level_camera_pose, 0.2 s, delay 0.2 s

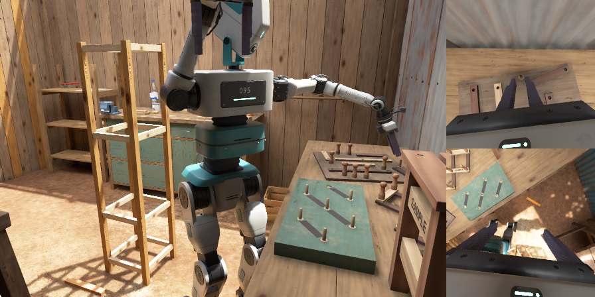R 0 -29 833, 0 100 0, -87 0 -50, 128. L 835 428 1429, 41 91 -8, -17 0 -98, 26. Base. Camera 515, 0 27 96, 100 1 0
R500493458500600500413500450128 L709607607541591492483500402026 B500500500

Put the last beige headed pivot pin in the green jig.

L714618606542591492483500402026
